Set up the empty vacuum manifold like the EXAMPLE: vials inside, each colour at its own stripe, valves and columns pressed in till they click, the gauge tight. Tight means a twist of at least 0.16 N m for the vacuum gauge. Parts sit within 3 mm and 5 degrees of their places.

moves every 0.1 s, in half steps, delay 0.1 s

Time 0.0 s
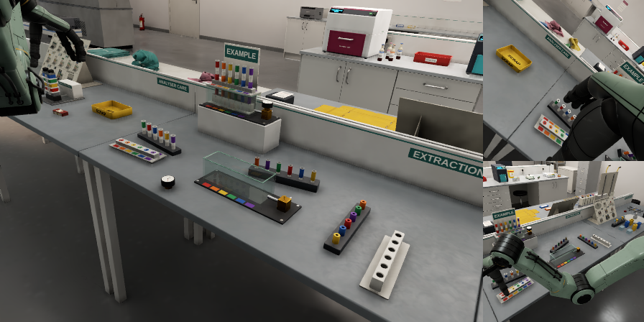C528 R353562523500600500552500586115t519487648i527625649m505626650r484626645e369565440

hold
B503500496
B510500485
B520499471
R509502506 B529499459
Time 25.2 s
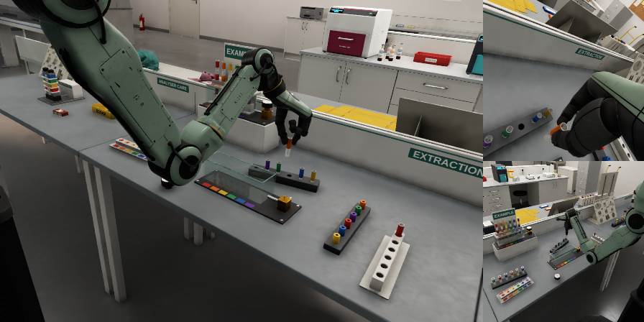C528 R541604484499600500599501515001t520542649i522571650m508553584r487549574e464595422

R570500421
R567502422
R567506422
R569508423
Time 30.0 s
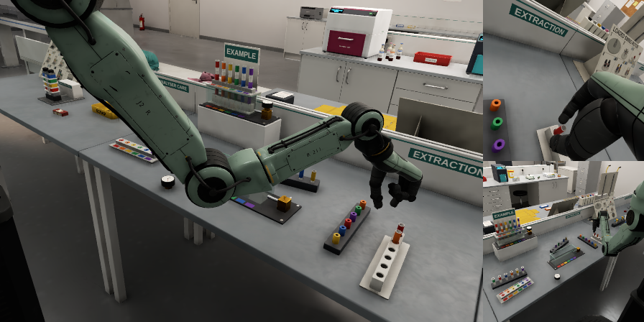C528 R594618430504600501598496517011t520535649i521578651m508552589r487548579e485591399

R455490589499496504500
R455492589
R457496589500498502500
R457498589500496502500
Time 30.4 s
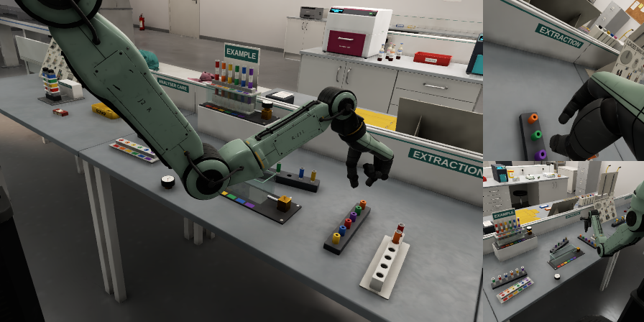C528 R584616450503600500598497519011t520535649i521577650m508552589r487548580e481592407

R457500589
R455502589502498502500
R455506589502498502500
R457510587500496502500
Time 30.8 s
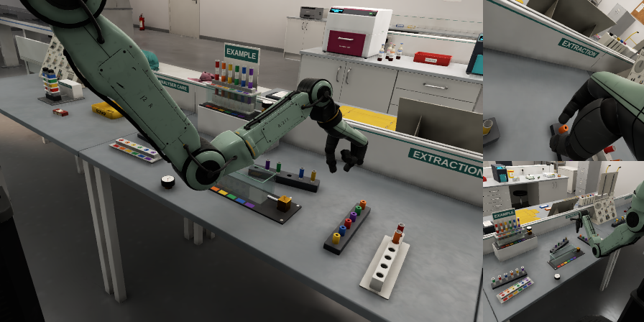C528 R574616470502600501598498520011t520535649i521577650m508552589r487548580e478591415

R458514583500496502500
R461518578
R471524559500498500500
R482530539500496500500
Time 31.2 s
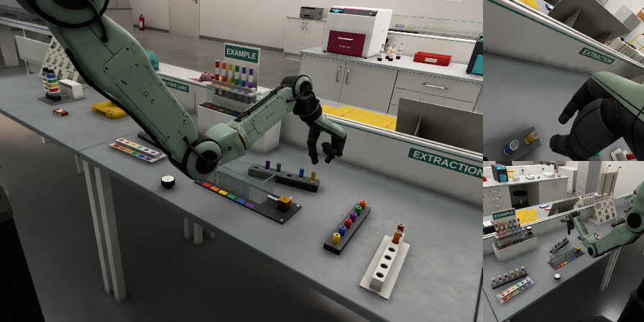C528 R566620487501600500597499522011t520535649i521577650m508552589r487548580e475590423

R490532518
R497528505
R498516500
hold
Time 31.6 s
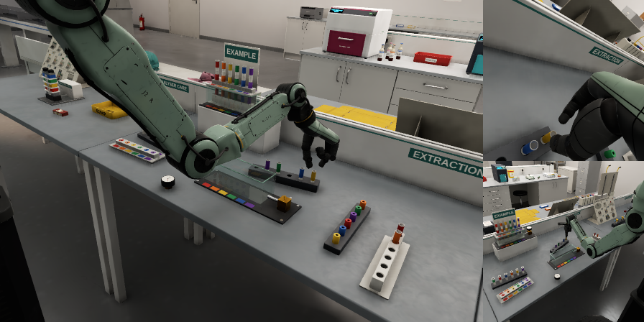C528 R564626491500600500597500524011t520535649i521577650m508552589r487548580e473590424

hold
hold
R500506498500500502500
R500514498
R500528498
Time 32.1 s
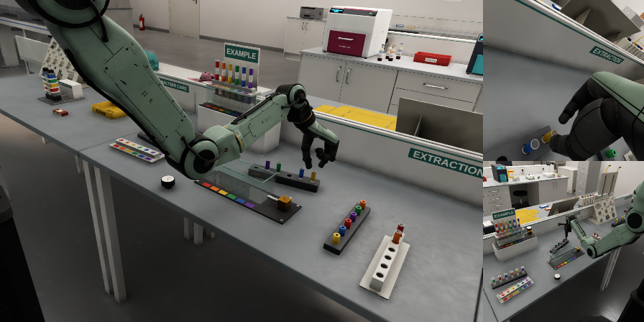C528 R564627491500600500597500524011t520535649i521577650m508552589r487548580e473590424

R500538498t500502500
R500530500t499505500i500497501
R500516500t499505500
R500506500t499505500i500495500
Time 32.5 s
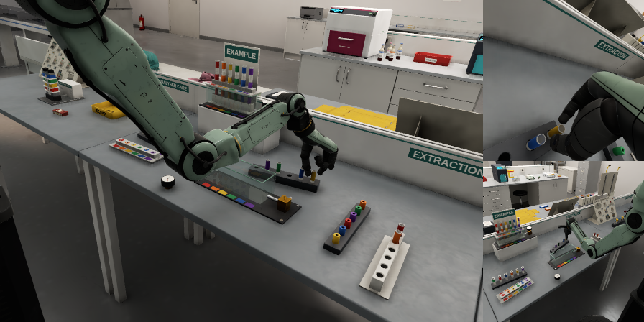C528 R564634491500600500597501524008t520537649i521577650m508552589r487548580e472591423

Rt500505500i500493500
Rt501505500i501493500
Rt501503499i501496499m500500499r500500499
Rm500500497r500501497
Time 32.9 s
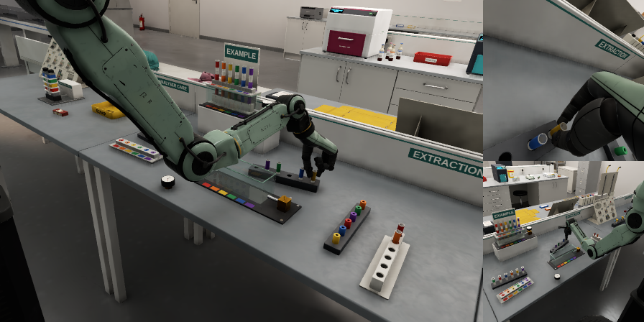C528 R564634491500600500597500524001t519542649i521571651m508552589r487548580e472591423

Rm500500496r500500497
R500496500i500498499r500501497
R500490500
R500482500m500500498
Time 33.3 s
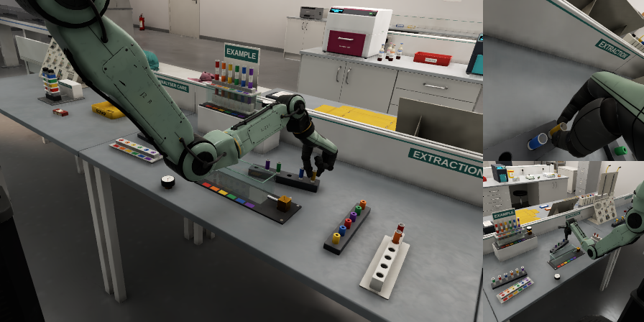C528 R564634491500600500597500524001t519542649i522571650m508552586r487549576e472591423

R500474500
R500466500
R500460498
R507456485
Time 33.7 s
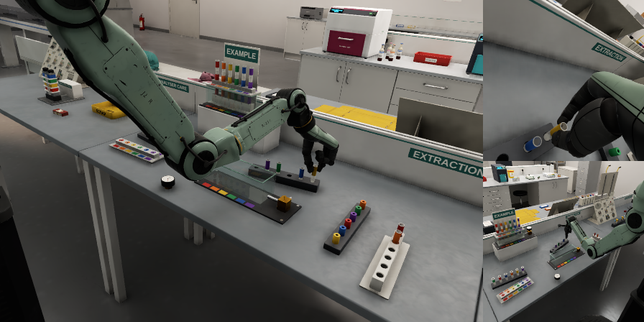C528 R564629491500600500597500524001t519542649i521571650m508553584r487549575e473591423

R515458466500502500500
R525464440500504502500
R534468417
R538474406500502500500
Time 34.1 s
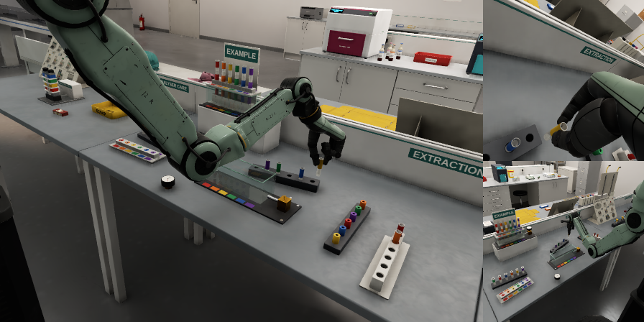C528 R567620483500600500597500522001t519542649i521571650m508553584r487549575e475590421

R539480404500502500500
R539486404500504500500
R539490404
R539494402
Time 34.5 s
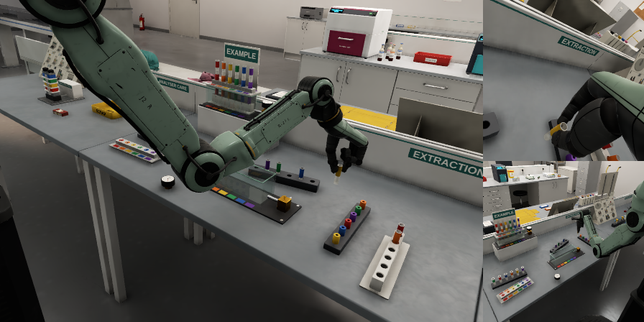C528 R575615462500600500598500521001t519542649i521571650m508553584r487549575e478592413

R541494402500504500500
R541496402
R541498402498502500500
R539504404498504500500
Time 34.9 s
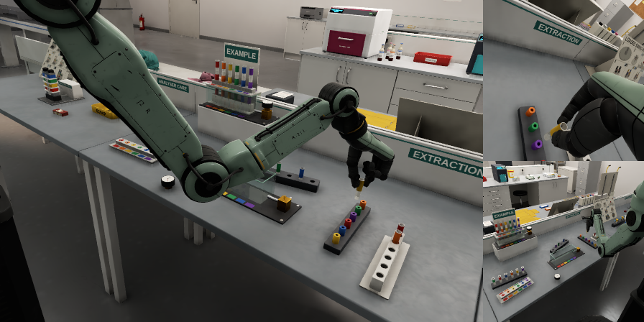C528 R584614440500600501598500519001t519542649i521571650m508553584r487549575e481592404

R538508406
R536512407500502500500
R534516415500502500500
R526524434498504500500
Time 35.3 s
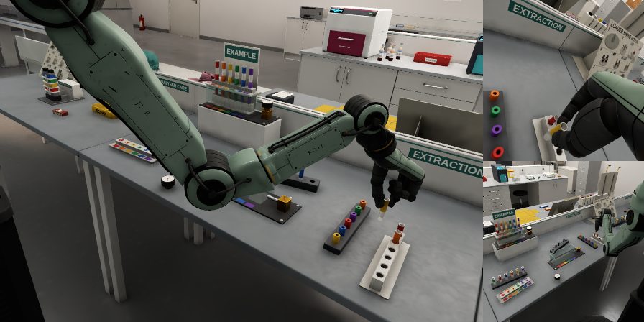C528 R593615419499600500599501517001t519542649i521571650m508553584r487549575e486591395

R518530455
R508530479
R501526494
R498516500
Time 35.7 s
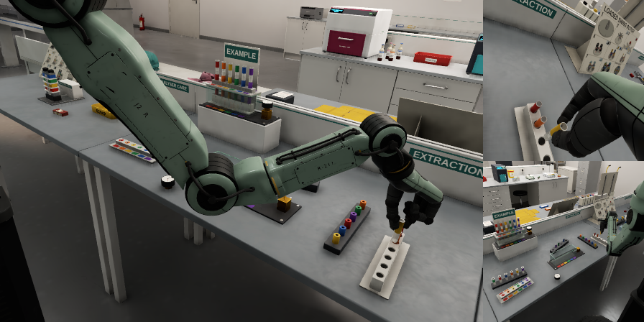C528 R597621408499600500599501515001t519542649i521571650m508553584r487549575e487590391

hold
hold
R498506500501500496500
R496514497503500495500
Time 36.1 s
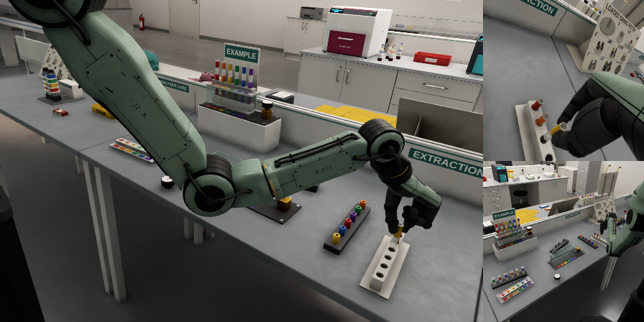C528 R597623408500600500599501515001t519542649i521571650m508553584r487549575e486591391

R496516497
R498514500500500498500
R500516500
R500522500
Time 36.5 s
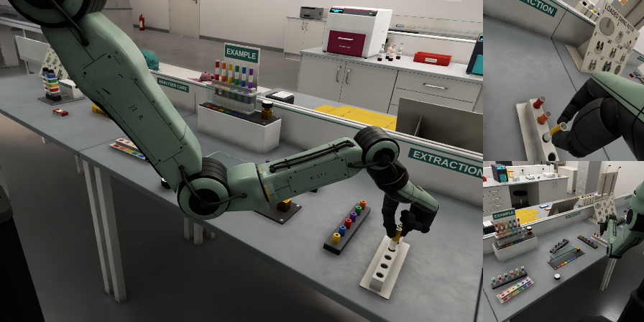C528 R596627408502600501599498515001t519542649i521571650m508553584r487549575e483593391

R500524500
R500522500
R500518500
R500514500
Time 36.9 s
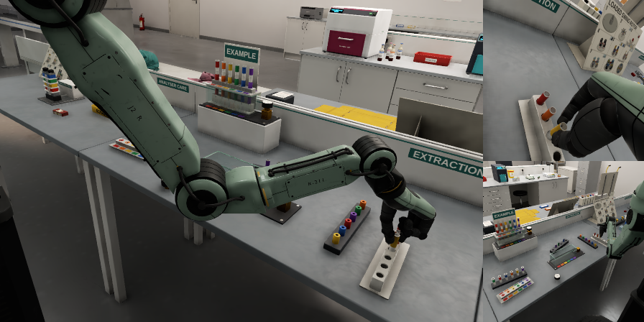C528 R596631408502600501599498515001t519542649i521571650m508553584r487549575e482593391

R500508500
hold
hold
hold
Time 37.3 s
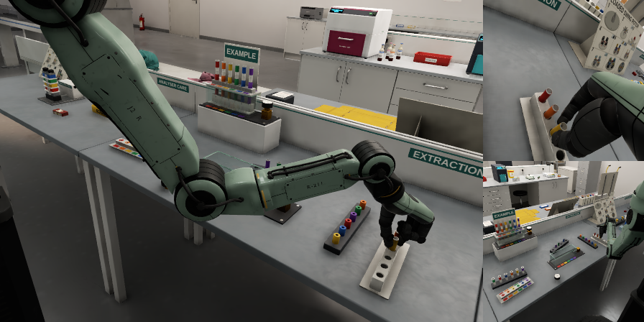C528 R596634408502600501599498515001t519542649i521571650m508553584r487549575e482593391

R500500500t500501500i500499500
R500502500t499500500i500499500
Rt500499500i500501500
R500498500
R500490500t501499500i500502500
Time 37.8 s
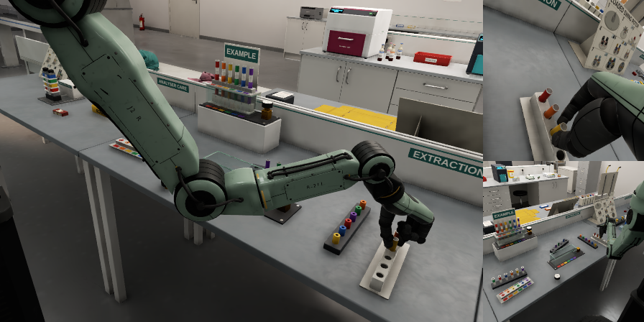C528 R597634408502600501599498515002t519541649i521571650m508552584r487549575e482593391

R500480500t501499500
R500468500t500495500i499505500
R497458504t500495500m500500503r500499502
R488456520t500496500i499504500r500499503
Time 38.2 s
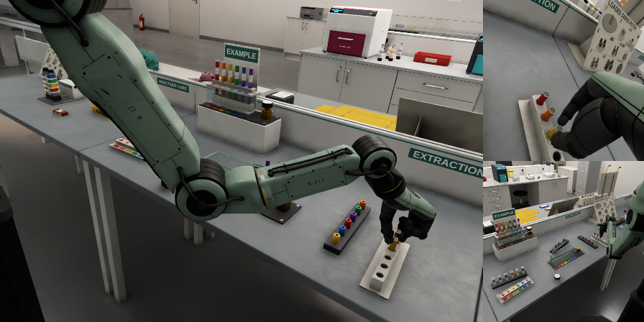C528 R597630408503600501599497515005t519539649i521574650m508552584r487549575e482593391

R476460538500498502500r500499503
R461468561m500500503r500500502
R451474580500498500500
R445480587500498500500r500500501
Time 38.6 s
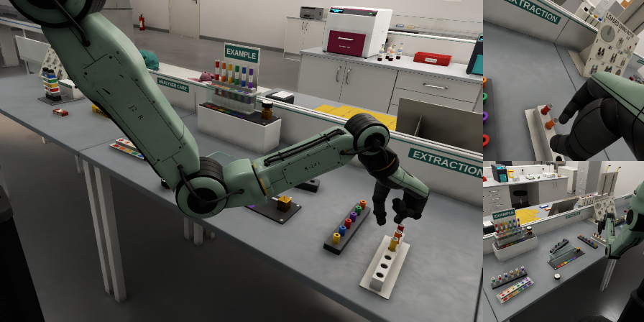C528 R591621416502600501599498516011t519535649i521578650m508552587r487548579e481594394

R445486588500498502500
R445490587
R445490587502496502500
R445494588
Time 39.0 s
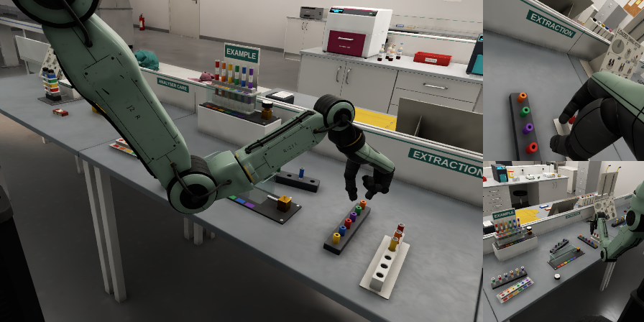C528 R579617435502600500599498517011t519535649i520578650m508552589r487548580e474596401

R445496588500498502500
R445496588500498502500
R445498588
R445500587500496502500
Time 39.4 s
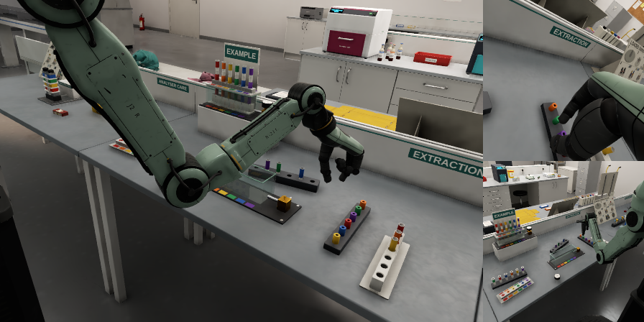C528 R567616455502600500598498519011t519535649i520578650m508552589r487548580e469597407

R445500587
R445502587
R445504588502498500500
R445506588502496502500
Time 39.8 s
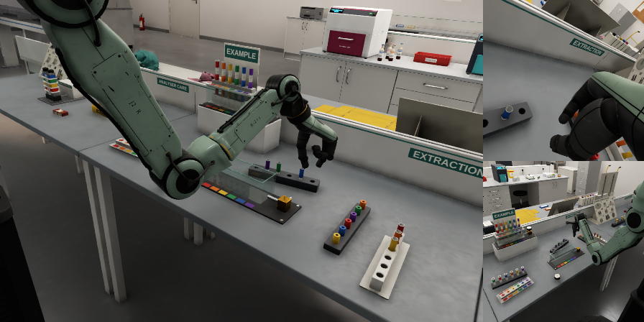C528 R554616474501600500598499520011t519535649i520578650m508552589r487548580e465597415

R445510587
R448514583
R451518576500498500500
R463524560500496500500
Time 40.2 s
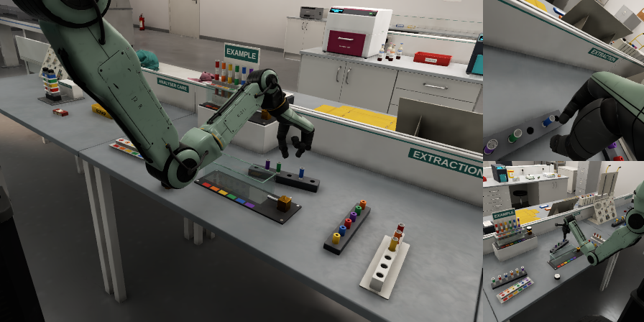C528 R542619494500600500598500522011t519535649i520578650m508552589r487548580e462595423

R473530541
R486530519
R497526504
R500514498
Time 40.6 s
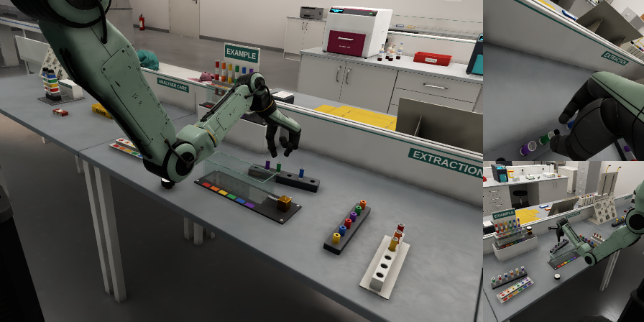C528 R536624503500600500597500523011t519535649i520578650m508552589r487548580e460595426

R500504500
R500500500
hold
hold
R500506498
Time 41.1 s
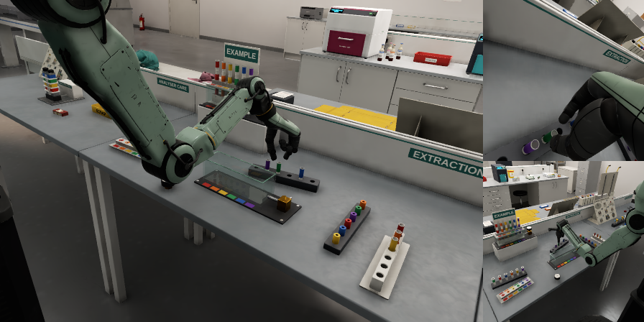C528 R536626503500600500597500523011t519535649i520578650m508552589r487548580e459595425

R498516498
R498530498
R500538500t500502500i500497500
R500530500t500506500i501494500
